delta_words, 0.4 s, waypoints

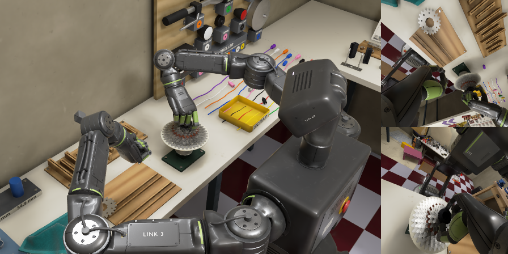R 32 927 1147, 0 100 0, 58 0 -81, 24, tips 16 21 107, 16 75 109, 6 45 63, -10 43 56, -22 42 51. L -77 842 974, 64 20 74, 4 -97 23, 0, tips 33 -78 94, 29 -110 121, 5 -40 64, -10 -38 59, -22 -38 55. Base. Camera 1067, 3 63 77, 100 -5 0

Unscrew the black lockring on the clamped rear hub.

R right 0 tipaway 0 open 6t500496500i500503500m500499504r500499503l500499502 L right 0t500499501i500499499m500500500r500500500l500500501 B500500500
